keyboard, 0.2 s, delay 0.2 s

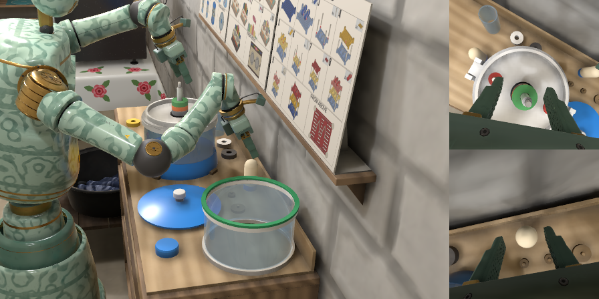R 88 709 1470, 41 90 11, 23 1 -97, 56. L -114 557 1646, 36 91 20, 49 0 -87, 59. Base. Camera 848, 1 44 90, 100 -2 0

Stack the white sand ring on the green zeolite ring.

L> d8 f22 w41 e7 j1
